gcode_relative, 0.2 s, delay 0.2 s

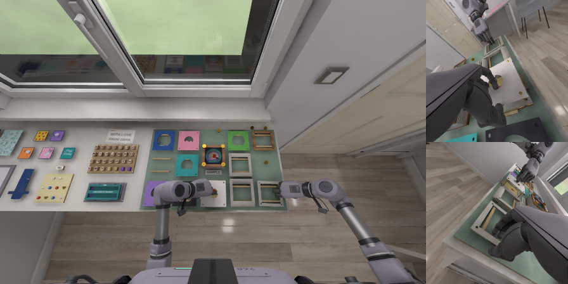R 234 -353 28, 0 0 -100, 3 100 0, 25, tips 15 27 125, 22 67 125, 5 66 125, -11 40 66, -27 38 60. L 236 39 58, -5 -1 -100, -19 98 0, 19, tips 15 -22 108, 23 -69 109, 5 -44 66, -12 -41 59, -27 -38 54. Base. Head 0 69. Camera 216 0 814, 36 0 -93, 0 -100 0

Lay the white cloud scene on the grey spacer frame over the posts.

T1 G91 G1 X0.0 Y0.0 Z0.0 A0.0 B0.0 C0.0 S25.2
T2 G91 G1 X0.0 Y0.1 Z-6.5 A0.0 B0.0 C0.0 S4.3
